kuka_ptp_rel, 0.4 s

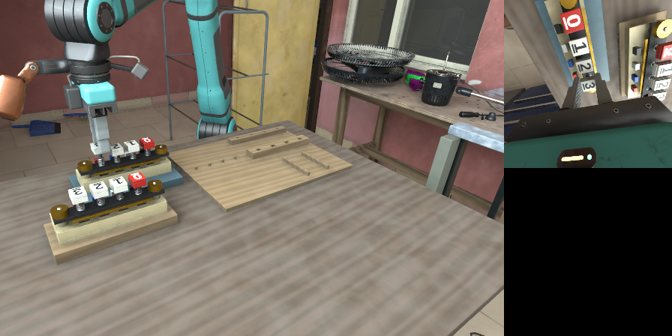R joints 63 15 87 0 78 42, 404 -660 108, 0 0 -100, 97 -26 0, 25. Camera 1017 -971 402, -55 69 -47, 77 64 5

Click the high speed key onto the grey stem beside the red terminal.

PTP_REL {A1 -0.02, A2 0.15, A3 0.36, A4 0.00, A5 -0.48, A6 0.02}
GRIP(0.1)
